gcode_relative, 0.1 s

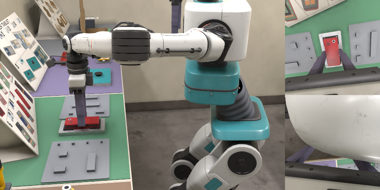R 184 -105 1060, 0 0 -100, 0 100 0, 128. L 462 274 843, 1 1 -100, 25 -97 -1, 50. Base. Camera 88 1206 1371, 16 -90 -41, -99 -17 -1

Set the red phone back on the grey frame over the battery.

T2 G91 G1 X0.0 Y0.0 Z0.0 A0.0 B0.0 C0.0 S47.2
